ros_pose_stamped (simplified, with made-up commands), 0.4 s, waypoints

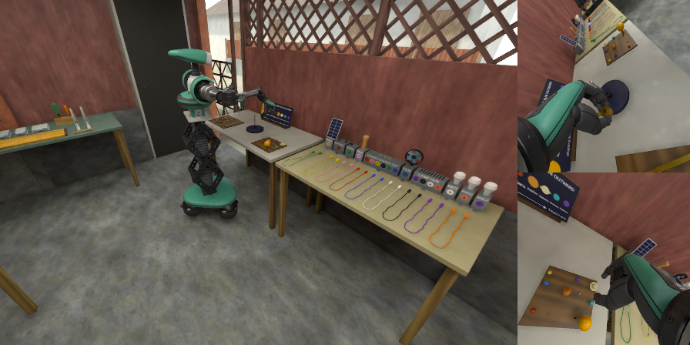R 500 -316 1071, 0 0 -100, 100 2 0, 20, tips 15 22 125, 15 72 125, 6 43 74, -10 40 66, -22 39 60. L 426 189 990, 5 -4 -100, -41 91 -6, 14, tips 15 -33 124, 23 -63 125, 5 -62 125, -10 -43 56, -22 -41 51. Base. Camera -320 -1976 1659, 34 78 -53, 92 -40 -1
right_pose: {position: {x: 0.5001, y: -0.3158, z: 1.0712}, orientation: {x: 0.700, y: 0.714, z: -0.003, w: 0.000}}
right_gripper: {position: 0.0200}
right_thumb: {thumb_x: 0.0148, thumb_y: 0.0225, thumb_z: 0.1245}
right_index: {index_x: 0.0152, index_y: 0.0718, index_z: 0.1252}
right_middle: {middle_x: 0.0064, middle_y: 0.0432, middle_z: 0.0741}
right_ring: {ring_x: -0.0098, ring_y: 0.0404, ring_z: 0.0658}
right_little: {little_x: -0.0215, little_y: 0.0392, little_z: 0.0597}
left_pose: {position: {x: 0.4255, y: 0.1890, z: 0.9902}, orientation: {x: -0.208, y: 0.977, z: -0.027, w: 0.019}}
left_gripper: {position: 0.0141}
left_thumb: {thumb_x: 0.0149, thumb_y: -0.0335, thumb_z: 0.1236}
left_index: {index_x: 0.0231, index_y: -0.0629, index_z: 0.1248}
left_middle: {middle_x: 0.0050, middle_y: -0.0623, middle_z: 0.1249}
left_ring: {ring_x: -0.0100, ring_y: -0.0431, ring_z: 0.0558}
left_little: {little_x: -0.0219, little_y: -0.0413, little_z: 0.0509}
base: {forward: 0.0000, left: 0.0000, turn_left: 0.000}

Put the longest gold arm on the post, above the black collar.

right_pose: {position: {x: 0.5001, y: -0.3158, z: 1.0714}, orientation: {x: 0.700, y: 0.714, z: -0.002, w: 0.000}}
right_gripper: {position: 0.0201}
right_thumb: {thumb_x: 0.0150, thumb_y: 0.0230, thumb_z: 0.1245}
right_index: {index_x: 0.0151, index_y: 0.0722, index_z: 0.1255}
right_middle: {middle_x: 0.0063, middle_y: 0.0433, middle_z: 0.0746}
right_ring: {ring_x: -0.0099, ring_y: 0.0406, ring_z: 0.0655}
right_little: {little_x: -0.0210, little_y: 0.0392, little_z: 0.0592}
left_pose: {position: {x: 0.5438, y: 0.0727, z: 0.9872}, orientation: {x: -0.193, y: 0.980, z: -0.030, w: 0.022}}
left_gripper: {position: 0.0000}
left_thumb: {thumb_x: 0.0183, thumb_y: -0.0616, thumb_z: 0.1112}
left_index: {index_x: 0.0209, index_y: -0.0471, index_z: 0.1189}
left_middle: {middle_x: 0.0052, middle_y: -0.0478, middle_z: 0.1181}
left_ring: {ring_x: -0.0101, ring_y: -0.0434, ring_z: 0.0557}
left_little: {little_x: -0.0212, little_y: -0.0405, little_z: 0.0516}
base: {forward: 0.0001, left: 0.0001, turn_left: 0.000}
